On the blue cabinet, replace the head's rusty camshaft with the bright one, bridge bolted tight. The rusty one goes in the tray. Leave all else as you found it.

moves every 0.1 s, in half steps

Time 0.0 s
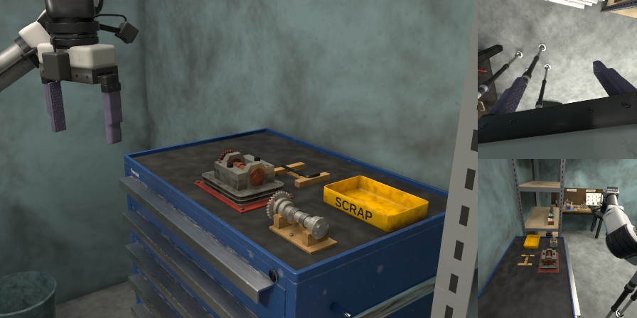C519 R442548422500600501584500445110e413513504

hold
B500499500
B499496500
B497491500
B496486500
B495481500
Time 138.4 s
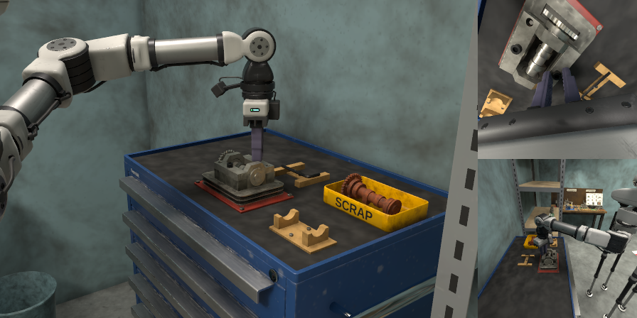C519 R509581492500600500502500600018e419530478

R500498500500378500500e498494498
R500498500500380500500
R500500500500380500500e501490496
R500500500500380500500e500504502
R500500500498378500500
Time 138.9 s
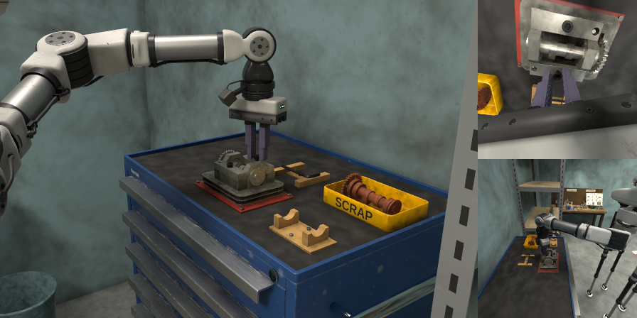C519 R509581492500600500411500545018e419528477

R500502500498378500500e501492496
R500500500500380500500e502502500
R500498498500380500500e500504502
R500500500500378500500e500502502
R498500500500378502482e502502500
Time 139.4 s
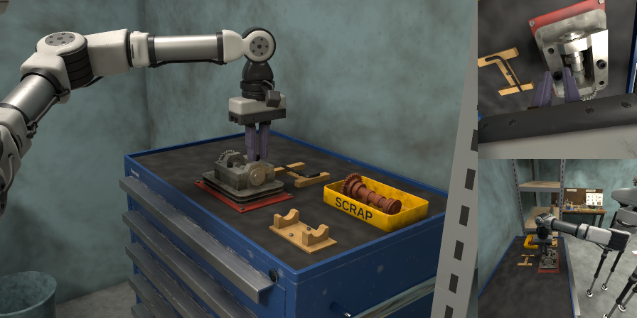C519 R509581492500600500421500439018e419528477

R500500500498380500500
R500500500500396500500
R500500500500478500500
R500500500500568500500
R500500500500612500500
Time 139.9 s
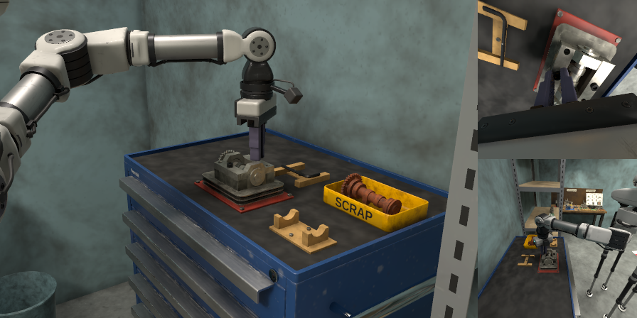C519 R508581492500600500452500412012e419527477

R500500500500622500500e502530511
R500500500500622500500
R500500498500620500500
R500500498500620500500
R500500498500622500500
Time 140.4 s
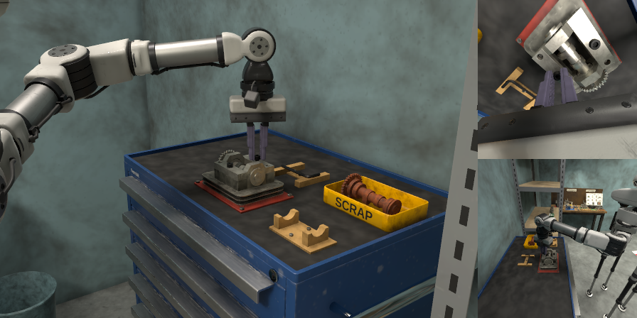C519 R508581492500600500400500505012e420534479

R500500500500622500500
R500500500500622498500
R500500498500620498500
R500500498500620500500
R500500498500622500500
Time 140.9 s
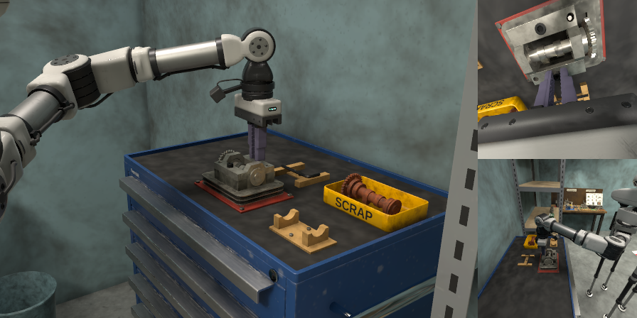C519 R508581492500600500461500592012e420538480

R500500498500622500500
R500500498500620500500
R500500498500620498500e502496500
R500500498500622498500
R500500498500622500500
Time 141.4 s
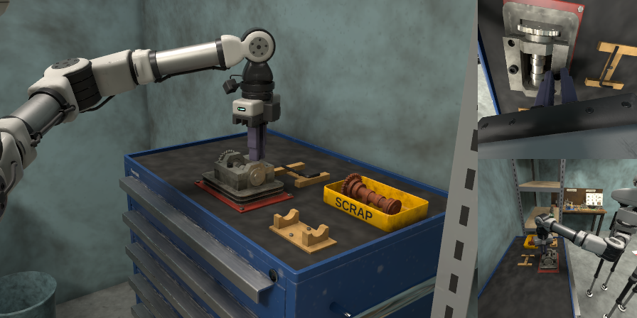C519 R508581492500600500567500575012e420540481

R500500498500622500500
R500500498500620500500
R500500498500620500500e498490498
R500500498500622500500e496484497
R500500498500622500500
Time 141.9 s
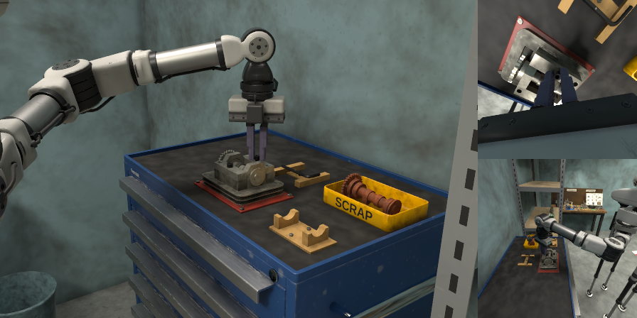C519 R508581492500600500596500472012e420540481

R500500498500620500500
R500502498500620500500
R500502498500614500510
R500500498500572500506
R500500498500526500500
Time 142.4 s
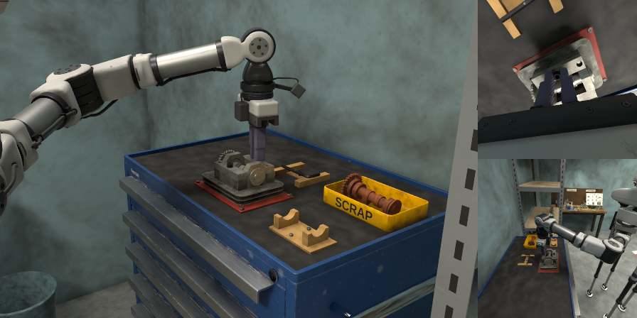C519 R508581492500600500531500405013e421543481

hold
hold
hold
hold
hold
R500500500500450500500
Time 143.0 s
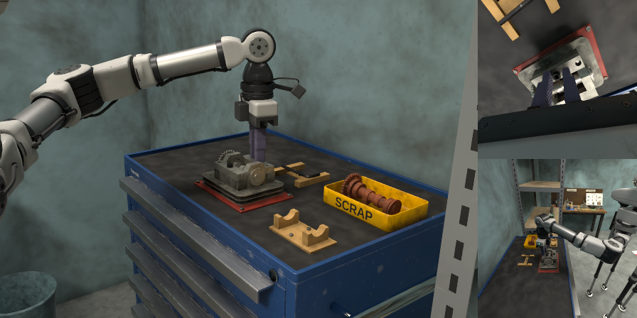C519 R509581492500600500533500406018e421543481

R500500500500402500500
R500500500500382500500
R500500500498380500500
R500500500498380500500
R500500502500380500500
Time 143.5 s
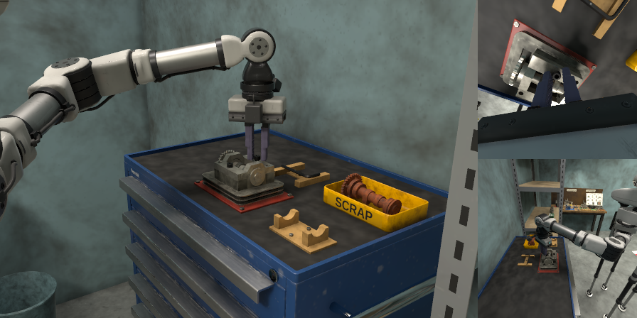C519 R509581492500600500597500475018e420539480

R500500500500380500500
R500500500500380500500
R500500500500380500500
R500500500498380500500
R500500500498380500500
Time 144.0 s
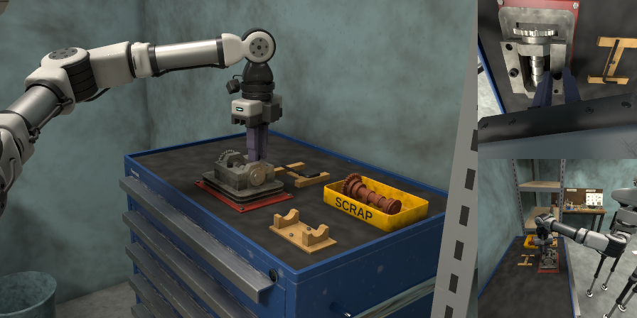C519 R509581492500600500556500583018e420535479

R500500500500380500500
R500500500500380500500
R500500500500380500500
R500500500500380500500
R500500500500380500500
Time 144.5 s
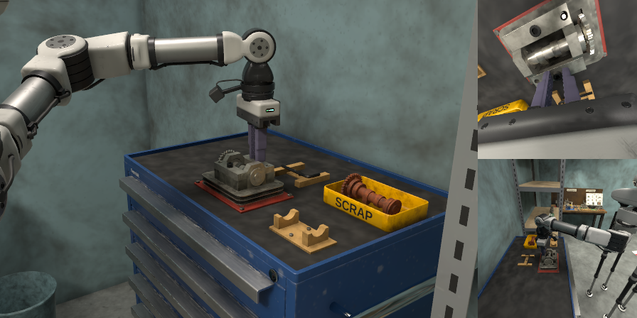C519 R509581492500600500451500587018e419529478

R500498500498380500500e500496498
R500500500498380500500
R500500500500380500500e500502500
R500500500500380500500e502506502
R500500500500380500500
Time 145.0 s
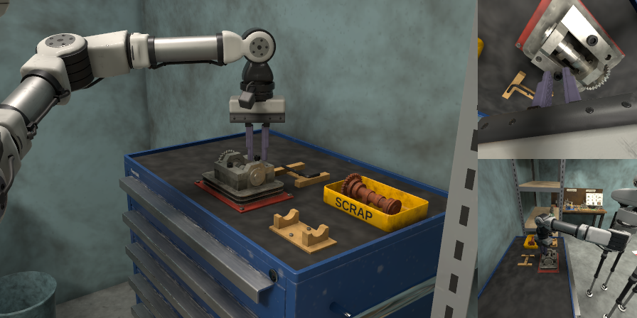C519 R509581492500600500400500494018e419529477

R500500500500380502500e502496498
R500498498500380500500e502504502
R500502500500380500482
R500500502500380500500
R500498500500396500500
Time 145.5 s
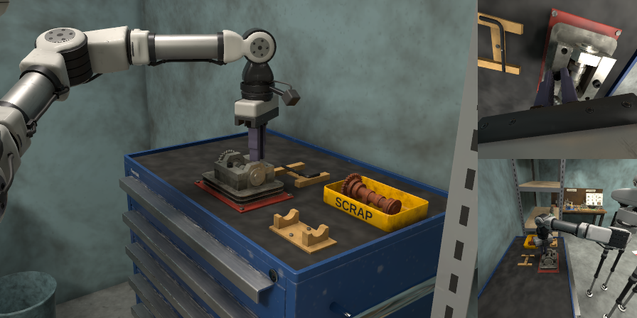C519 R508581492500600500460500408012e419526476

R500498500500478500500
R500500500500568500500
R500500500500614500500
R500500500500622500500
R500500500500620500500
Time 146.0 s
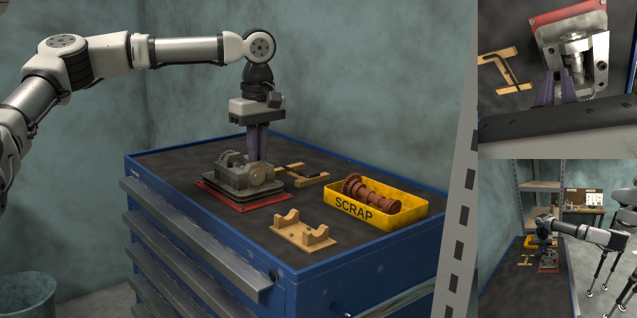C519 R508581492500600500411500455012e419529477

R500500500500620500500
R500500498500622500500e500532510
R500500498500622500500
R500500498500620500500
R500500498500620500500
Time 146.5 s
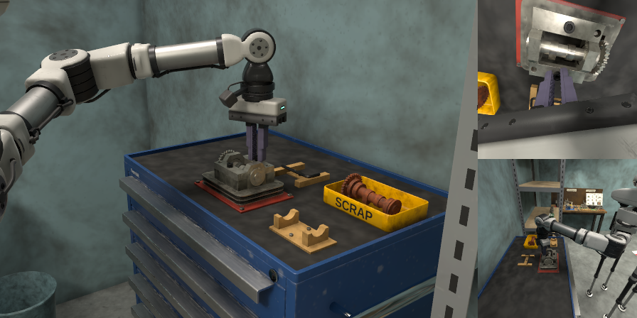C519 R508581492500600500421500561012e420535480

R500500498500622500500
R500500498500622500500
R500500498500620500500
R500500498500620500500
R500500498500622500500
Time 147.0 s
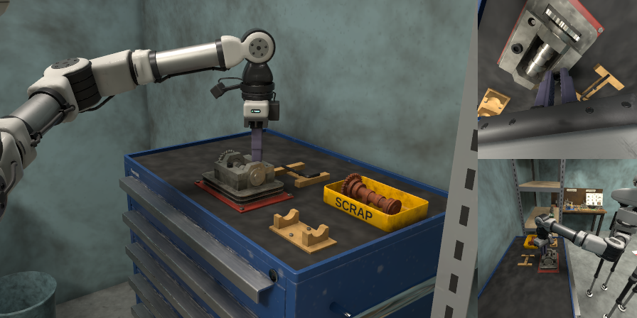C519 R508581492500600500521500598012e420540481

R500500498500622500500
R500500498500622500500e502504500
R500500498500620500500e498490498
R500500498500620500500
R500500498500622500500
